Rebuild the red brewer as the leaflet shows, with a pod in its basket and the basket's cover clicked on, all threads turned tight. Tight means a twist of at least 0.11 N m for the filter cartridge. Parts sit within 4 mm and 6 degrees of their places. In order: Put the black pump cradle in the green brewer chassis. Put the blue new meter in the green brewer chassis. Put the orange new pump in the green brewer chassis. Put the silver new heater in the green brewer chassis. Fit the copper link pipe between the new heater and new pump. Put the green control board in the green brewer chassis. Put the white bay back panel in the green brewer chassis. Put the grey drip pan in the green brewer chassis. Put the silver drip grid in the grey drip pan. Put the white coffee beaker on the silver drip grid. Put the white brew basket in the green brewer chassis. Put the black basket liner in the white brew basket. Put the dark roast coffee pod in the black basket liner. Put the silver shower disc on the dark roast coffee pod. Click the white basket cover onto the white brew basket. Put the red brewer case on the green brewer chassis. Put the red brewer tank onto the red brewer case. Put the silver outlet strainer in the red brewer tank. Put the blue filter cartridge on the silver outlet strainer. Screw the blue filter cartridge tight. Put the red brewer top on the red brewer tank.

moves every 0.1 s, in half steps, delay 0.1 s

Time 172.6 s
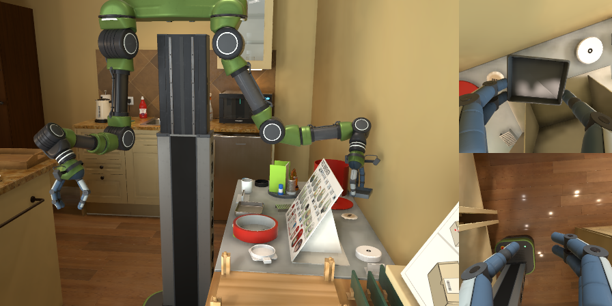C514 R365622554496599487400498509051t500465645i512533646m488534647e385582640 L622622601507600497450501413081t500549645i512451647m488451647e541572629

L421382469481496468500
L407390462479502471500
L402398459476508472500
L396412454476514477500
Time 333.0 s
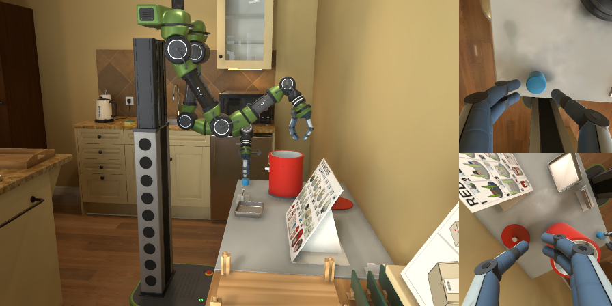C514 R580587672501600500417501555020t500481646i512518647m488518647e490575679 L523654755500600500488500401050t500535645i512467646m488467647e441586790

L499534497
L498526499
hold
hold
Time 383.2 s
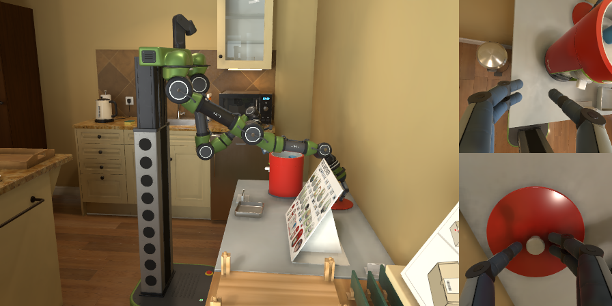C514 R625662679500600499404500528042t500470646i512529647m488529647e525583681 L551624765533590471485475405041t500529645i512472647m488471646e465628788

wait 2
Rt500505500i500495500m500495500
Rt500506500i500494500m500494500
Rt500506500m500494500
Rt500506500i500494500m500494500
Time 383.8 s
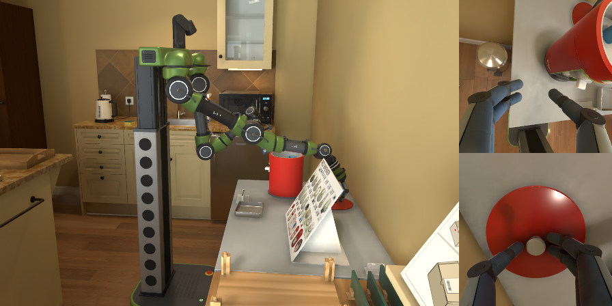C514 R625662679500600499404500528035t500473646i512525647m488526647e525583681 L551624765533590471485475405041t500529645i512472647m488471646e465629788

Rt500506500i500494500m500494500
Rt500506500i500494500m500494500
Rt500501500i500494500m500494500
Rt500502499i500498499m500498499
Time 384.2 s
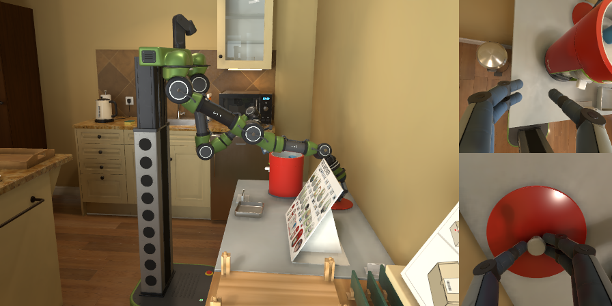C514 R625662679500600499404500528023t500479646i512519647m488519647e525583681 L551624765533590471485475405041t500529645i512472647m488471646e465629788

Rt500508497i500494498m500494498
Rt500515494i500491496m500491496
Rt500518492i500488495m500488495
R496488498t500516493i500487495m500488495
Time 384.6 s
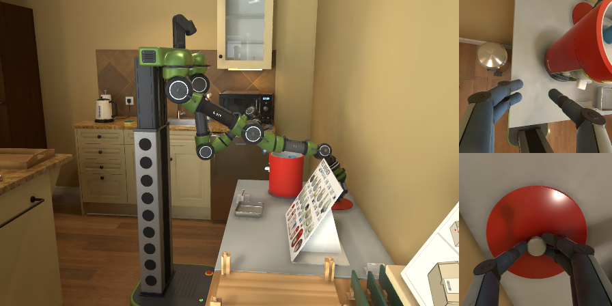C514 R625662679500600499404500528017t500483645i512517646m488517646e525583681 L551624765533590471485475405041t500529645i512472647m488471646e465629788

R496474498t500513495m500488496
R496446500t500512496
R496418500
R496392500
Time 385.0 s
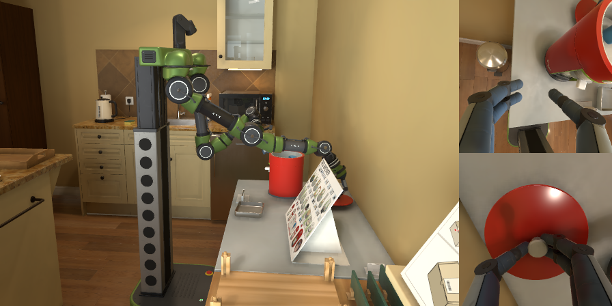C514 R625657679500600499404500528015t500484644i512516646m488516646e523585681 L551624765533590471485475405041t500529645i512472647m488471646e465629788

R496374500
R496366500
R495364502
R485364508
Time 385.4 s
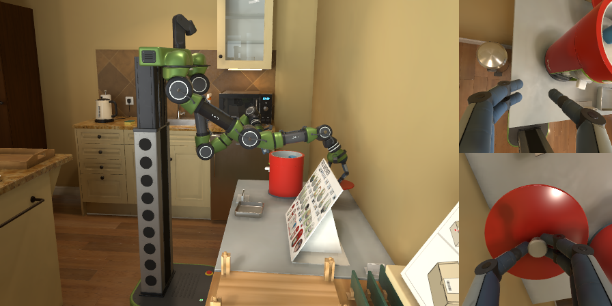C514 R625637679501600499404501528015t500484644i512516646m488516646e521588681 L551624765533590471485475405041t500529645i512472647m488471646e465629788

R470368519
R452378534
R434390547
R416410560
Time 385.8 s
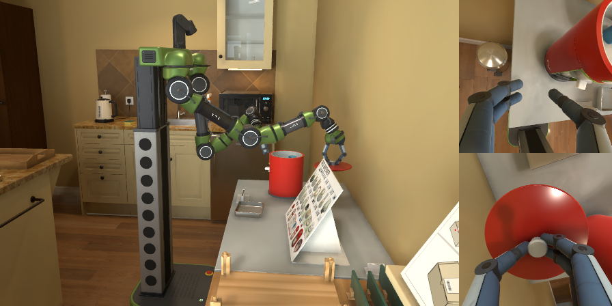C514 R620616683501600499404501528015t500484644i512516646m488516646e521588682 L551624765533590471485475405041t500529645i512472647m488471646e465629788

R405430568
R395458575
R391478577
R390492581
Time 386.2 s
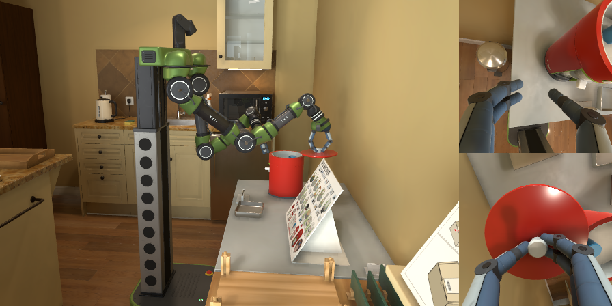C514 R603605696501600499404501528015t500484644i512516646m488516646e514596689 L551624765533590471485475405041t500529645i512472647m488471646e465629788

R390498581501498503500
R390500581
R390500579
R398500574
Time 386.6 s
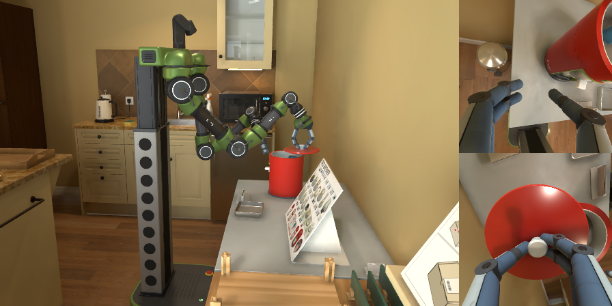C514 R587604708501600500404501528015t500484644i512516646m488516646e507603694 L551624765533590471485475405041t500529645i512472647m488471646e465628788

R412502563
R436504546
R461508528
R480508512
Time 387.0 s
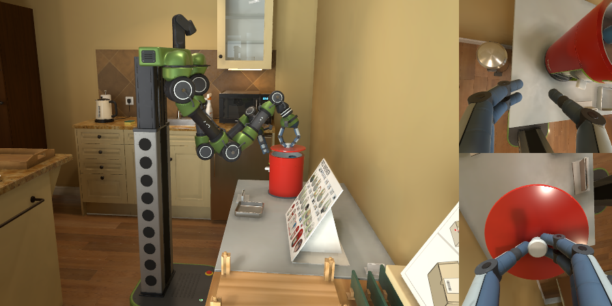C514 R573605718500600500404501528015t500484644i512516646m488516646e498608699 L550624765533590471485475405041t500529645i512472647m488471646e465628788

R492510503
R496508500
hold
hold
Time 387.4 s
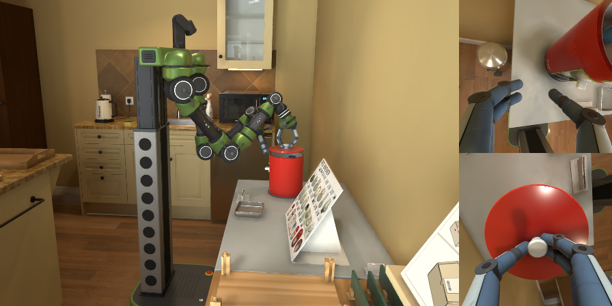C514 R572607719500600500404500528015t500484644i512516646m488516646e497609699 L551624765533590471485475405041t500529645i512472647m488471646e465628788

hold
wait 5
R499498497t500511497i500488496m500488496
hold
hold
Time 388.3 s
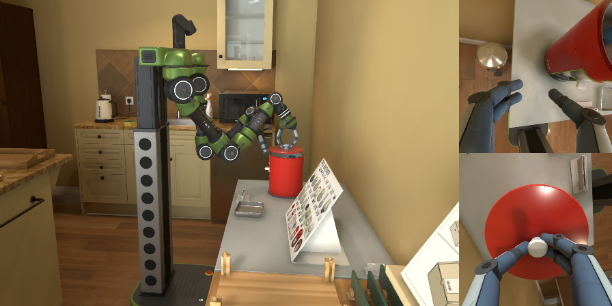C514 R572607719500600500404500528015t500484644i512516646m488515646e497609699 L551624765533590471485475405041t500529645i512472647m488471646e465628788

hold
R499502497t500513495i500490496m500490496
R502508496502500501500
R503514495
